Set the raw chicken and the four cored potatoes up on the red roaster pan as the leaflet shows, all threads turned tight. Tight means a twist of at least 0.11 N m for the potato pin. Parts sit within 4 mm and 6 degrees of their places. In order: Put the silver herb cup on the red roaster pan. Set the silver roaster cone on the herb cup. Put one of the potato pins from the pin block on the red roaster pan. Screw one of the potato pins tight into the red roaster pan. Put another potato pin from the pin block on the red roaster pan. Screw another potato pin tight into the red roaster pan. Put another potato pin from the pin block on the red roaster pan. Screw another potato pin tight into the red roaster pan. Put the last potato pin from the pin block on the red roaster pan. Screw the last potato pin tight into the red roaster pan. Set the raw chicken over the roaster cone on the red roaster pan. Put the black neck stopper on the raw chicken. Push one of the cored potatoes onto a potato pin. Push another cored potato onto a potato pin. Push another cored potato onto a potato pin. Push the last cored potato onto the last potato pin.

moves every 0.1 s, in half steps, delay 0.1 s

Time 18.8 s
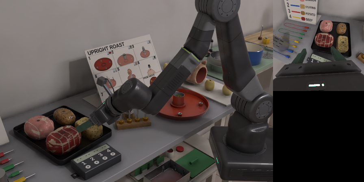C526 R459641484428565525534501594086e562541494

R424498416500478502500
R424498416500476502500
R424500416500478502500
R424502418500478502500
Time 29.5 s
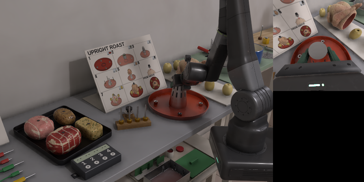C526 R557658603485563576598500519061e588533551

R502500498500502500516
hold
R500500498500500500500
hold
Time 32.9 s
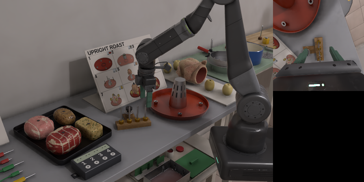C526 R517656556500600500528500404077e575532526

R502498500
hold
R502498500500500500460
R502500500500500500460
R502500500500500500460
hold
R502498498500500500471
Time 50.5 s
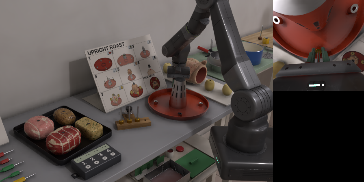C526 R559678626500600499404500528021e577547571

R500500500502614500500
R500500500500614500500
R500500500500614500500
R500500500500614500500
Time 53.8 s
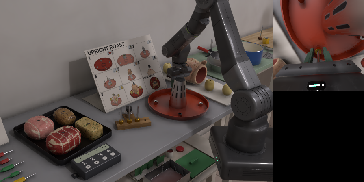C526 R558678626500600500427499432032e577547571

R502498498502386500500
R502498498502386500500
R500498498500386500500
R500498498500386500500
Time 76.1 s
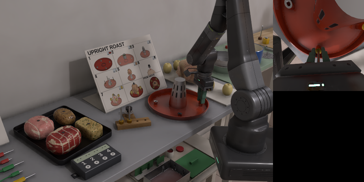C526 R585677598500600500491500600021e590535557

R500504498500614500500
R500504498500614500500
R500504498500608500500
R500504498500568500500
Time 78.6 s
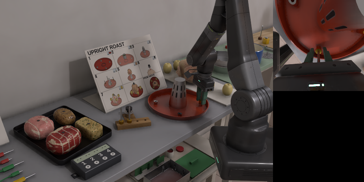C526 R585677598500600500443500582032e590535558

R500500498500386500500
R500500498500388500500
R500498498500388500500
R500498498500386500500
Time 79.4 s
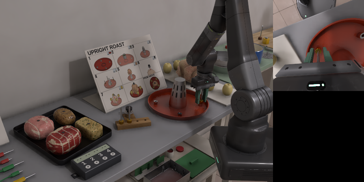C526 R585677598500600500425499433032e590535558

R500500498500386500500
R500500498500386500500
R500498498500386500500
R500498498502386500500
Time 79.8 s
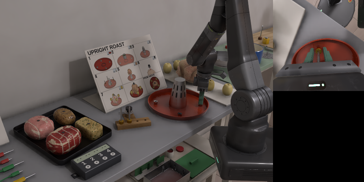C526 R585677598500600500500500400032e590536558

R500500498502388500500
R500500498500388500500
R500498498500386500500
R500498498500386500500
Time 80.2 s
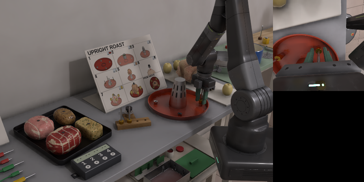C526 R585677598500600500575500433032e590536558

R502500498500386500500
R500500498502386500500
R500498498502390500500
R500498498500424500500
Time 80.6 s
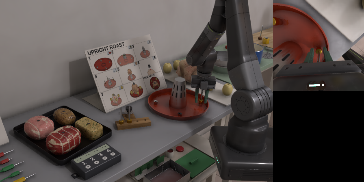C526 R585677598500600500599500512032e590535558

hold
R500500498500494500500
hold
R502500498500500500485
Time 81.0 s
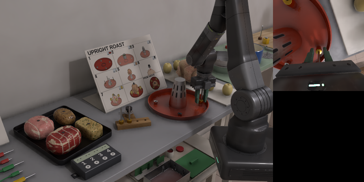C526 R585677598500600500594500535032e590536558

hold
R500498498
hold
hold
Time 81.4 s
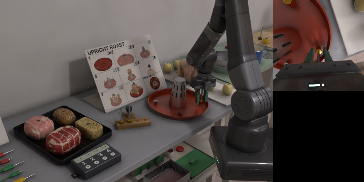C526 R585677598500600500594500535021e590536558

hold
R500498498500504500500
R500498498500538500500
R500498498500582500500
R500498498500608500500
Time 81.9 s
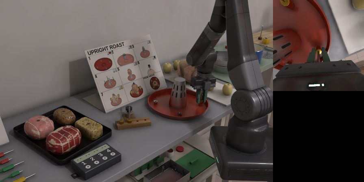C526 R585677598500600500599500516021e590536558

R500500498500614500500
R500500498500614500500
R498500498500614500500
R498498498500614500500
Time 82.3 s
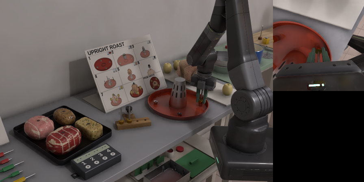C526 R585678598500600500578500437021e590536558

R498498498500614500500
R498498498500614500500
R498498498500612500500
R498498498500612500500
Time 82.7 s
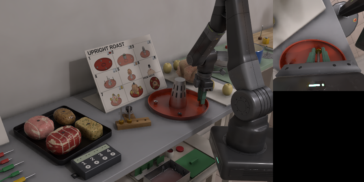C526 R585678598500600500505500400021e590536558

R498498498500614500500
R498498498500614500500
R498498500500614500500
R498500500500614500500
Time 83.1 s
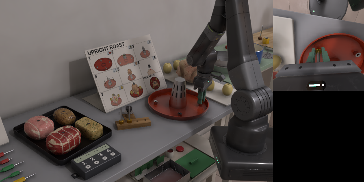C526 R585678598500600500429500430021e590536558

R498500500500614500500
R498500500502614500500
R498500500502614500500
R498498500502614500500
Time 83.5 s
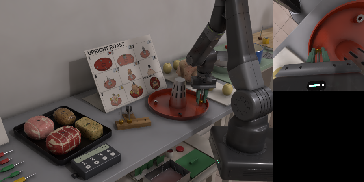C526 R585678598500600500400500507021e590536558

R498498500500614500500
R500498500500614500500
R500498500502614500500
R500498500502614500500
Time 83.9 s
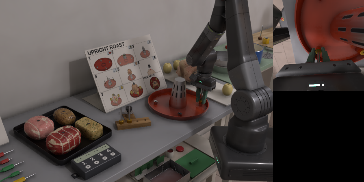C526 R585678598500600499439500579021e590536558

R500498500500612500500
R500498500500612500500
R500498500502614500500
R500500498502614500500
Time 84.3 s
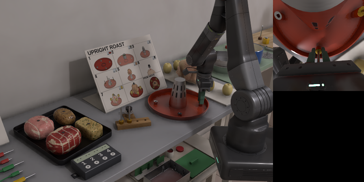C526 R585678598500600500518500598021e590536558

R500500498500610500500
R500498498500576500500
R500498498500532500500
hold
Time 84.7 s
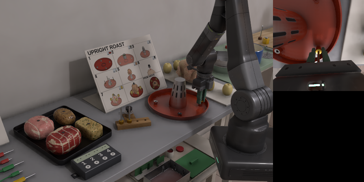C526 R585678598500600500574500567021e590536558

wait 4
R500498496
hold
hold
R500498496500500500511
hold
hold
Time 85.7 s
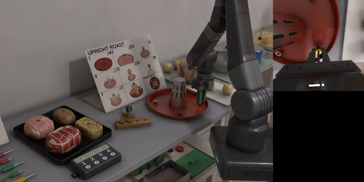C526 R585678598500600500575500566021e590536558

hold
hold
hold
R502498500500484500500
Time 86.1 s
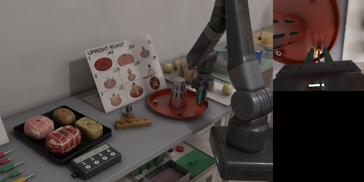C526 R585678598500600500575500567032e590536558

R502498498500440500500
R500500498500402500500
R500500498502388500500
R500498498502386500500
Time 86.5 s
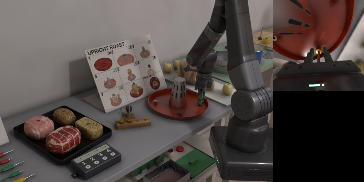C526 R585678598500600500523500597032e590536558

R500498496500386500500
R500500498500386500500
R500500500500386500500
R500498498500386500500
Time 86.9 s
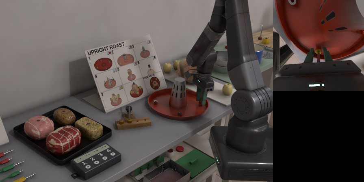C526 R585678598500600500443500582032e590536558

R500498498500386500500
R502500498500386500500
R502500498500388500500
R500498498500388500500
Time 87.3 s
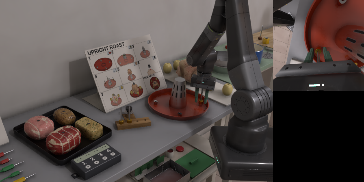C526 R585678598500600500401500512032e590536558

R500498498500386500500
R500500498500386500500
R500500498500386500500
R500498498502386500500
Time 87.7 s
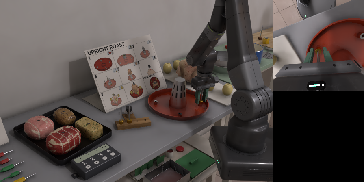C526 R585678598500600500425499434032e590536558

R500498498502386500500
R502498498500386500500
R500500498500386500500
R500500498500386500500
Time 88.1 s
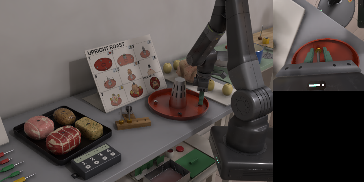C526 R585678598499600500500500400032e590536558

R500500498502386500500
R502498498502386500500
R502498498500386500500
R500498498500386500500
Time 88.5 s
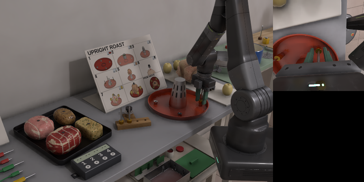C526 R585678598500600500575500434032e590536558

R500500498500388500500
R500500496502386500500
R500500498502386500500
R500498498500404500500
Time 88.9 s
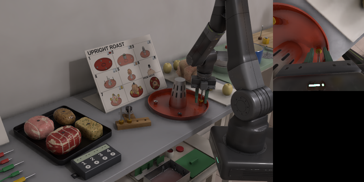C526 R585678598500600500599500512032e590536558

R500498498500448500500
R500498498500484500500
hold
hold
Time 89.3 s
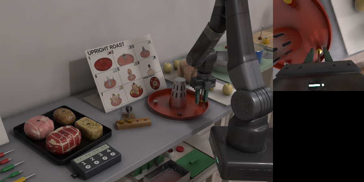C526 R585677598500600500594500535032e590536558

R502500498500500500485
hold
hold
hold
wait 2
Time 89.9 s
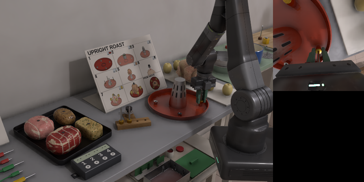C526 R585678598500600500594500535021e590536558

R500498498500518500500
R500498498500562500500
R500498498500598500500
R500498498500612500500
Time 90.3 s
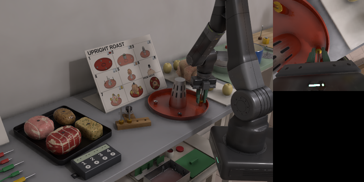C526 R585678598500600500600500496021e590536558

R500500498500614500500
R500500498500614500500
R500498498500614500500
R500498498500614500500
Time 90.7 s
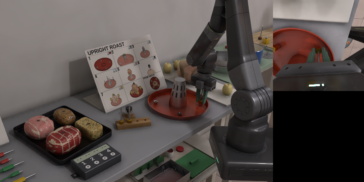C526 R585678598500600500563500422021e590536558

R500498498500614500500
R500498498500614500500
R500498498500612500500
R500498498500612500500
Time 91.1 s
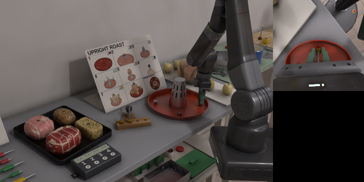C526 R585678598500600500484500401021e590536558

R500498498500614500500
R500498498500614500500
R500498498500614500500
R500498498500614500500
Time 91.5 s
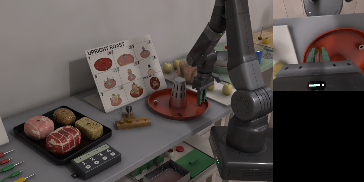C526 R585678598500600500416500446021e590536558

R500500498500614500500
R500500498500614500500
R500498498500614500500
R500498498500614500500
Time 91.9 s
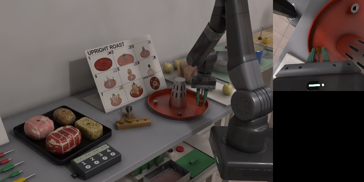C526 R585678598500600500404500527021e590536558

R500498498500614500500
R500498498500614500500
R500498498500614500500
R500498498500614500500
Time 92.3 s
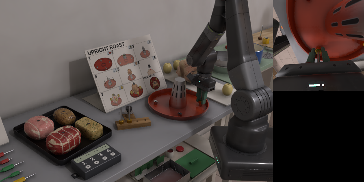C526 R585678598500600500457500590021e590536558

R500498498500614500500
R500498498500614500500
R500498498500614500500
R500498498500614500500
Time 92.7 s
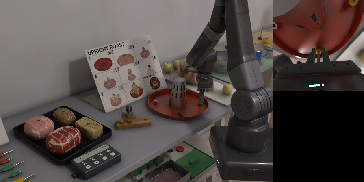C526 R585678598500600500539500592021e590536558

R500498498500596500500
R500498498500554500500
hold
hold
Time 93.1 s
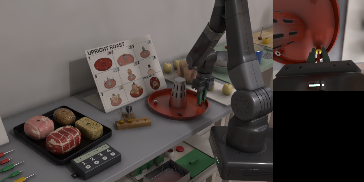C526 R585678598500600500575500566021e590536558

R500498498500500500511
hold
hold
hold
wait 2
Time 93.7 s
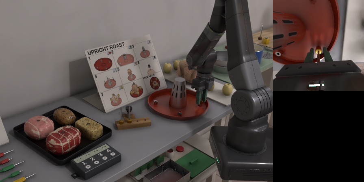C526 R585678598500600500575500566032e590536558

R500500498500496500500
R500500498500462500500
R500500498500420500500
R500498496500396500500
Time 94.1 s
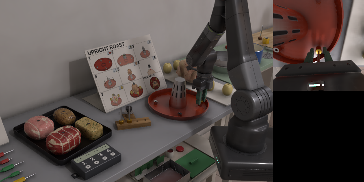C526 R585678598500600500553500585032e589536558

R500498496500392500500
R500500498500390500500
R500500498500390502500
R502498498500390502500
